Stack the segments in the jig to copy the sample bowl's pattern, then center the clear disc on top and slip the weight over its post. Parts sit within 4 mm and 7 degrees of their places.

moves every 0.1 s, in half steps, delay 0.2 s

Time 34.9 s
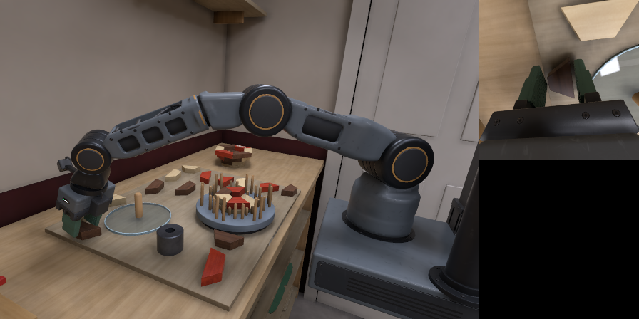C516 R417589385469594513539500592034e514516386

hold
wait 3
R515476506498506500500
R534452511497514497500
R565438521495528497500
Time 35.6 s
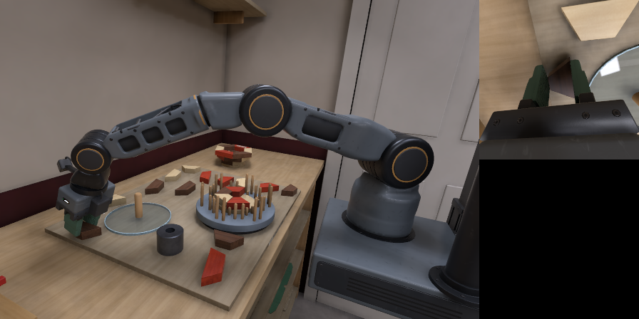C516 R418589385469594513539500592033e515513386

R593444530493542494500
R611448535494550492500
R616456538494554490500
R618462538496556491500
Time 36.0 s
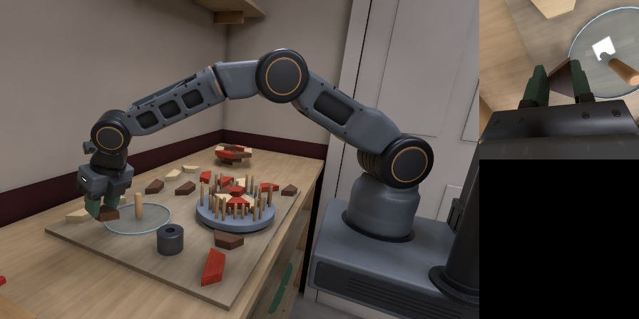C516 R433576390475595516560503580033e526491389

R618466538498556493500
R620470539500558494500
R620474539500558494500
R620478539501558494500
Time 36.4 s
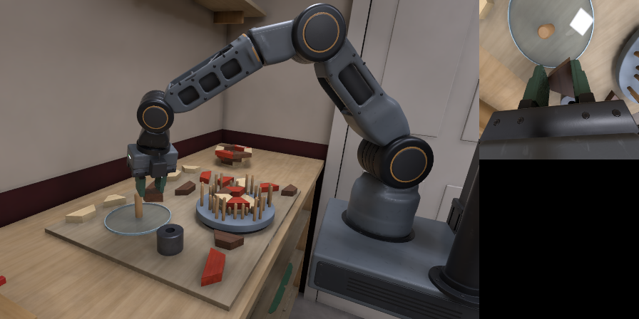C516 R458568399487597521587501548033e542475391

R622482539503558495500
R622486539507560498500
R622492539509560498500
R620504541509558496500
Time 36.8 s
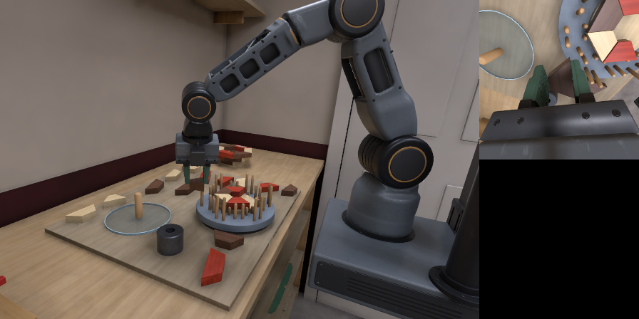C516 R485563408499597526600499507033e558466394

R612518537511554497500
R584532528509540498500
R551540517506524500500
R523528508504512499500
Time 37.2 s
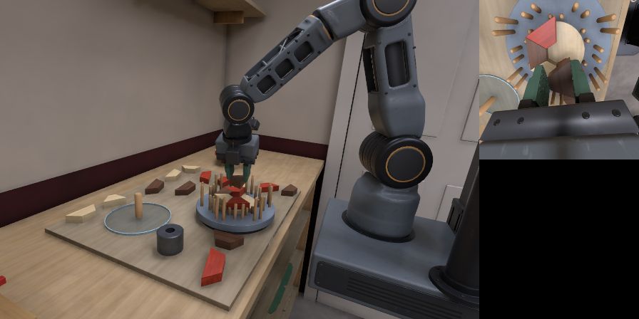C516 R509565417512595530594499466033e568462395

hold
hold
hold
R498510500
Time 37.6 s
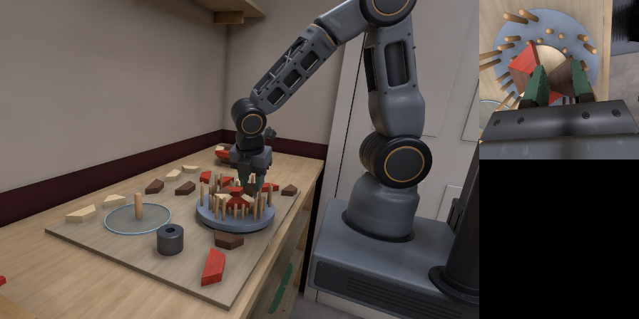C516 R514570418514594532591500459033e567462395

R496520499498500500500
R496522499
R498520500
R499518498
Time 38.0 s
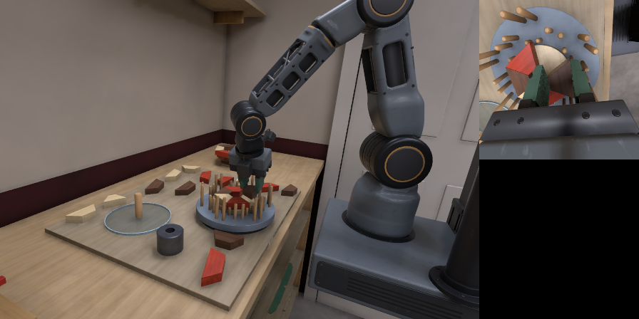C516 R513573418514594531591499459033e564463396

R497516497
R498516500
R500516500500500500510
R500510500
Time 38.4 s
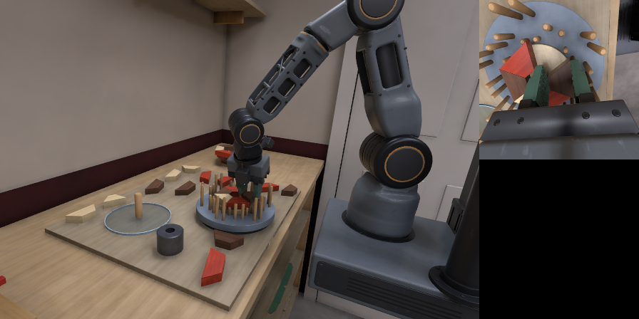C516 R513577417514594531591499459033e561465396

hold
hold
hold
hold
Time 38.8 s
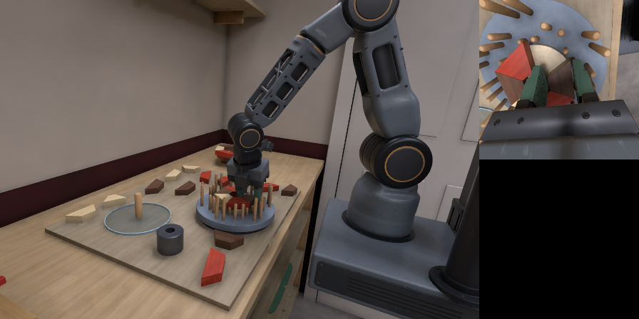C516 R513578417514594531591500459043e560465396

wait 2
R498470501500502502500
R492444500501508504500
R471446501498532516500
R443462504495558526500
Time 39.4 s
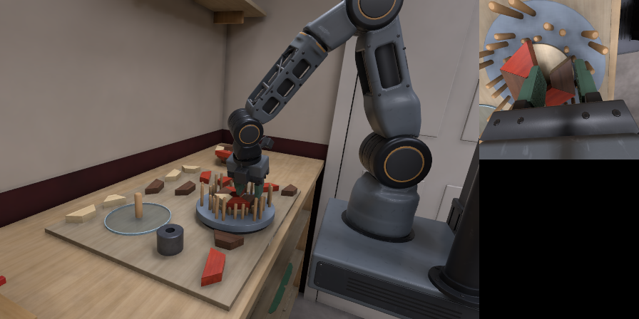C516 R512572418514594531590501457043e564463395

R431478505495570530500
R431488503495572530500
R433494504493572527500
R431498505489574526500
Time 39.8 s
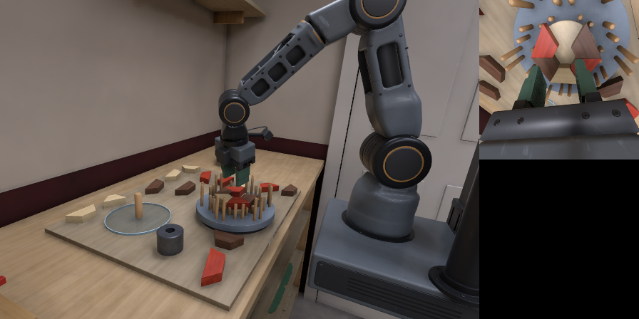C516 R499566418506597522557515419043e562464397

R431500505487574526500
R431500505486574523500
R433502505484574521500
R433504505483574518500
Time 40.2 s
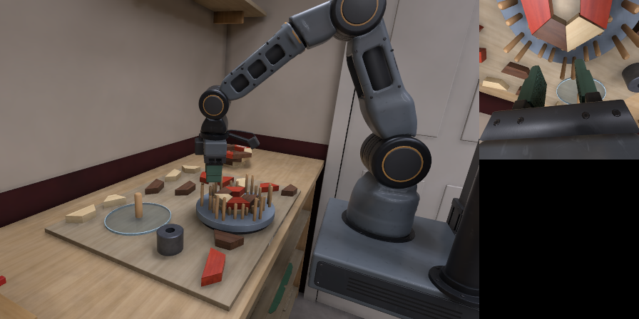C516 R483566419497599511502511401043e554468400

R431504503481574516500
R431504503480574515500
R431506505478574513500
R431506505477572511500
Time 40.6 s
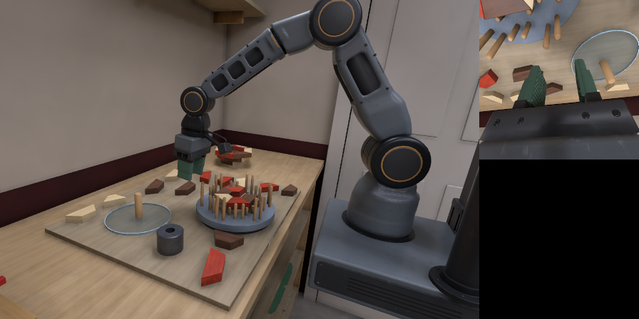C516 R468567420489599501447495415043e546473403

R431508505475572510500
R431510505473574508500
R431510505472574505500
R431510505470572505500
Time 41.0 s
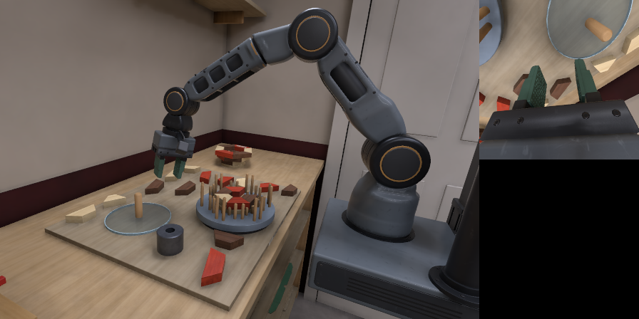C516 R453569420480598491411478459043e537481406

R431512505468570502500
R431512505467570500500
R429514504465570499500
R429518504464570497500
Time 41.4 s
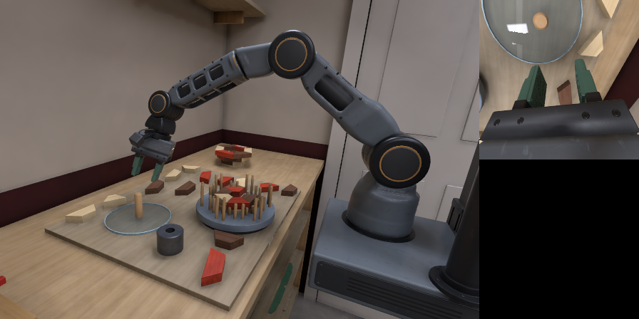C516 R438572421472594482405475517043e528491410

R427522504462568494500
R429526504462564494500
R441530506469550494500
R457530506478534496500
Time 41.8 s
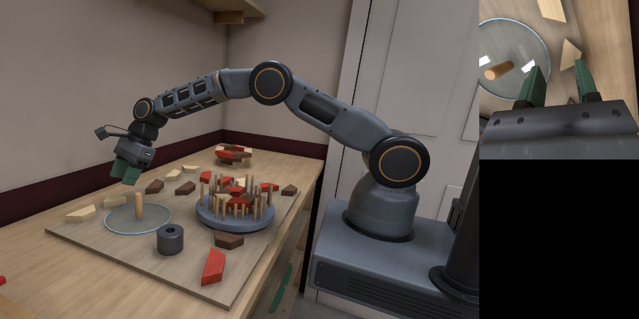C516 R422577422464589472427491567043e519508413

R477520502488518499500
hold
R500500500
hold
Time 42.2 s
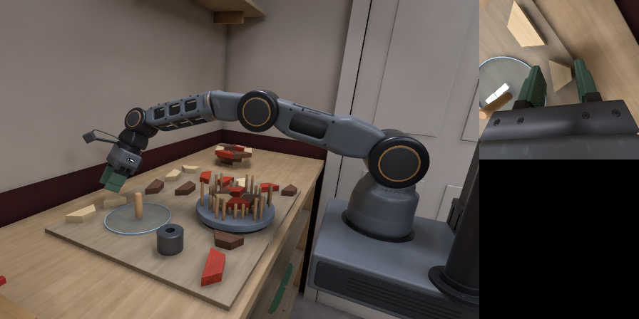C516 R416581422461587469439501579043e516520415

R500502500
R500514500
R500528498500502500500
R500530500
R500524500
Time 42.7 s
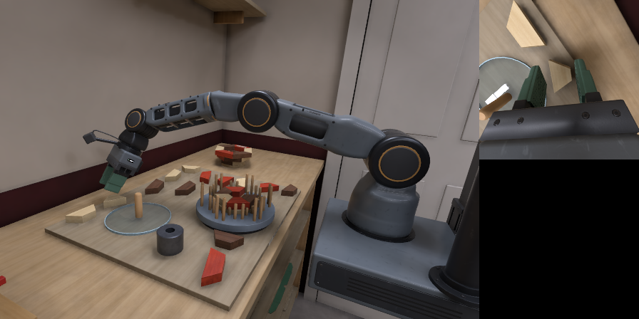C516 R416583422461587469439500579043e516521415

R500518500
R500512500
hold
hold
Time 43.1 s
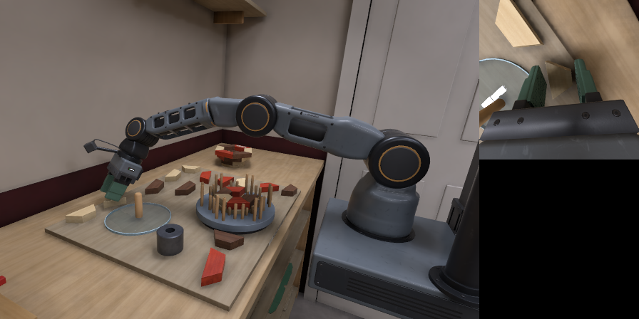C516 R416588422460587469439500579043e515523415

R500500500500500500460
R500500500500500500460
R500502500500500500460
hold
R500500500500500500462
hold
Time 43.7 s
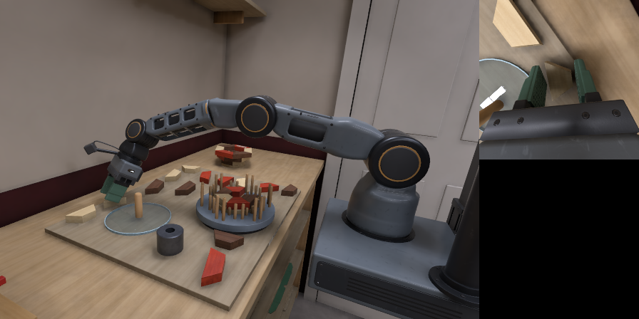C516 R416589422460587469439500579034e515523415

hold
hold
R513474499500496500500
R530450497500490500500
R559434496500478500500
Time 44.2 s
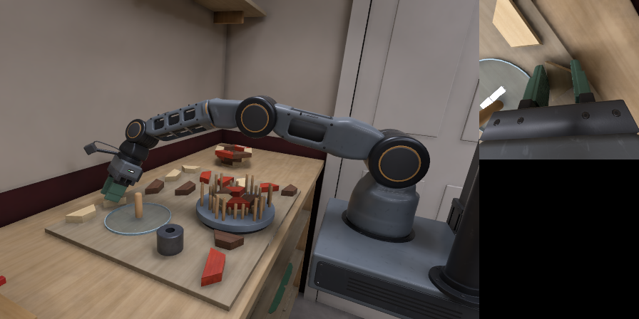C516 R417588422461587469439500579033e516520415

R586436495500464500500
R605440494500456500500
R615450494500450498500
R619458495500446498500
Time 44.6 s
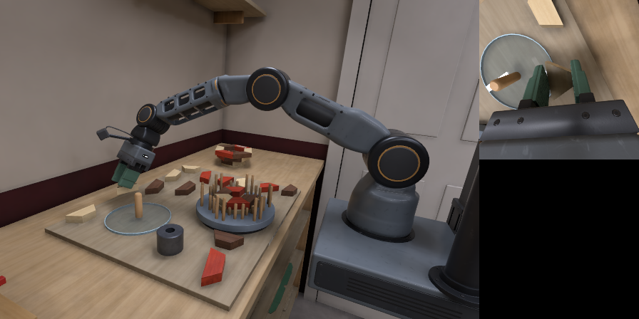C516 R431575422467586462424499565033e525498415

R621464496500444498500
R623468496499442498500
R623474496499442498500
R624480499500442498500
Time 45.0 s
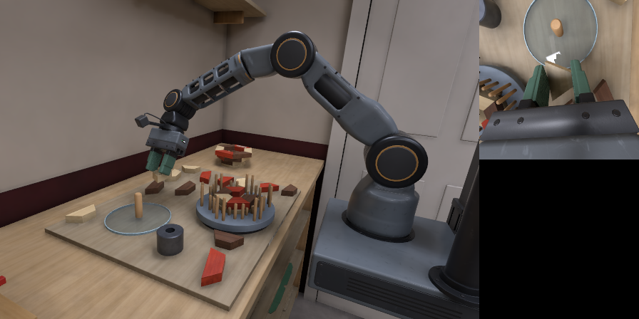C516 R457565421484587453405499531033e537483415

R626484499500440498500
R626490499500438498500
R626498501500440498500
R624510501500440498500
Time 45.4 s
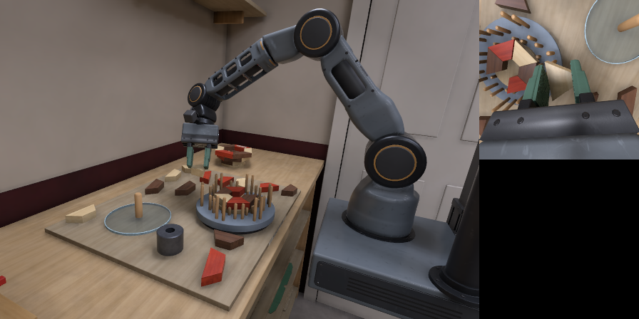C516 R484561421506587451401499487033e549473413

R615524503500444498500
R582538502499460498500
R547542502500476498500
R520530503500488498500
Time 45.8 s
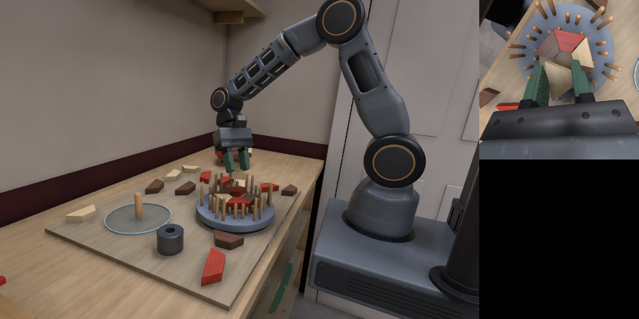C516 R509564421525587457415499448033e556469411

hold
hold
hold
R502510500
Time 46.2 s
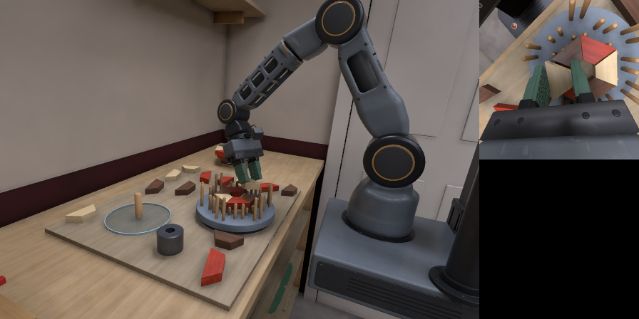C516 R513569422530586459419500442033e555469411

R502520500501500502500
R502522500
R500520500
R498518500
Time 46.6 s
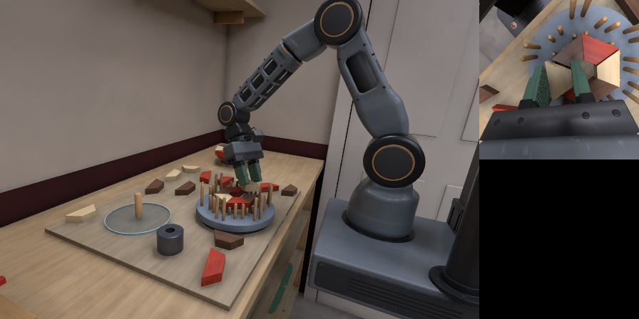C516 R513572422529587460419500442033e554470412

R495516497
R497516497
R498516500
R500510500
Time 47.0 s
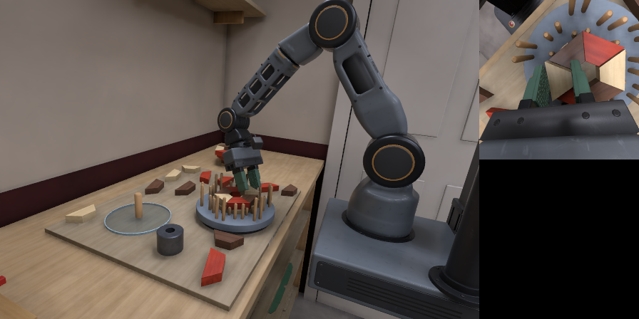C516 R513576421529587460419500442033e552472413

hold
hold
R500500500500500500510
hold
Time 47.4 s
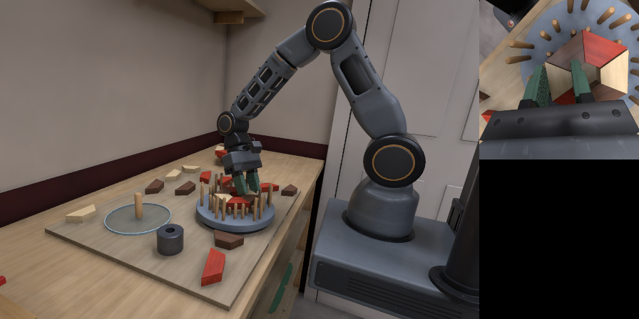C516 R513578421529587460419500442033e551472413

hold
hold
hold
hold
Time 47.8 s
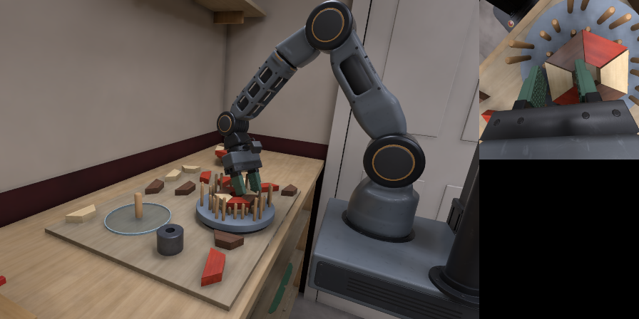C516 R513578421529587460419500442043e551472413

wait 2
R500474500
R492448498502504499500
R456444493513524499500
R417454487521546499531
R391472482523560500500
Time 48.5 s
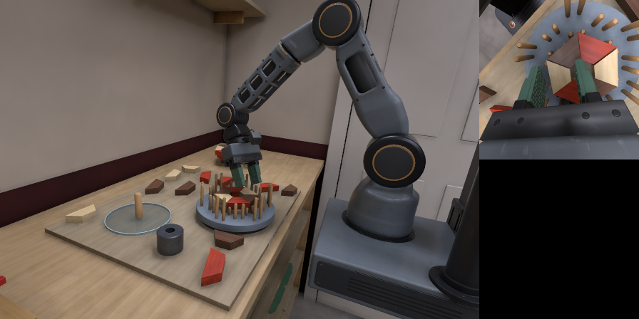C516 R509569421526588461415502448043e554470410

R385486483522568502500
R381496482520570503500
R379500481517570504500
R379506481515572508500
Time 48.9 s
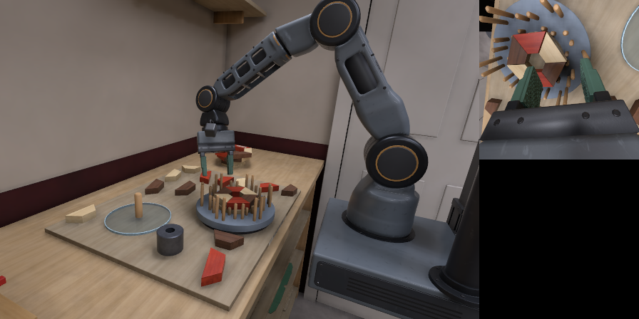C516 R484565417508595469400507495065e549472407

R380508484510574511500
R380510484505572512500
R379514481503572513500
R379518481500572515500
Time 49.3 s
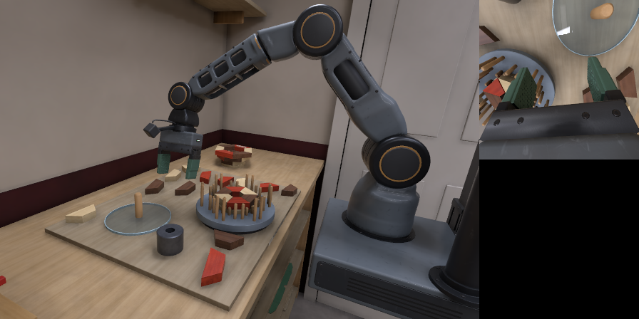C516 R458566412487597478412499548074e539479405

R380520484496570516500
R382524484493568519500
R382528484491568520500
R386536485487564519500
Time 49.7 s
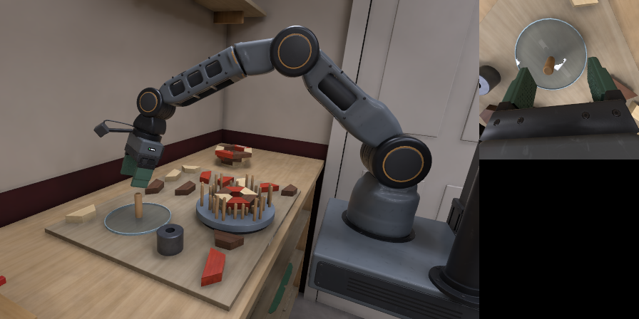C516 R432570408467594488449494586074e527491402

R396544486485556519500
R422548490490540516500
R452546494493524511500
R479528501497512505500
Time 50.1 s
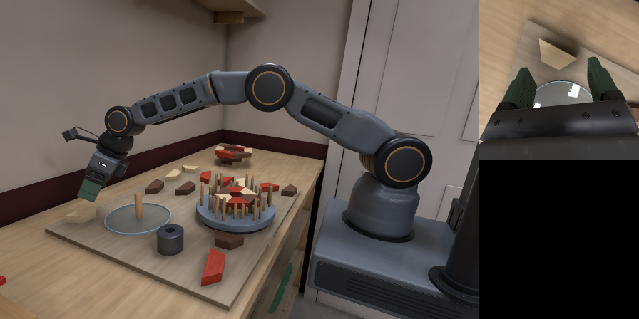C516 R411579404453588496489499599074e516510399

R495512503
R500502500
hold
hold
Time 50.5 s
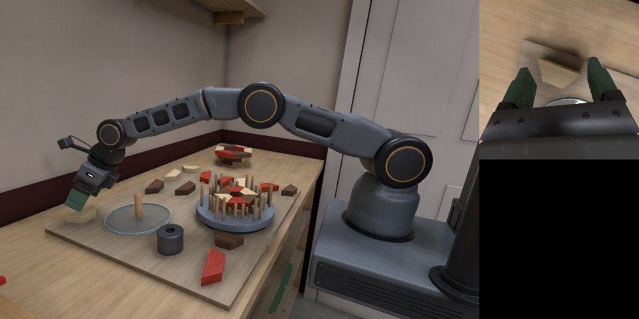C516 R408582404451587497494500600074e514515399

hold
R500514500
R498528500
R498530500
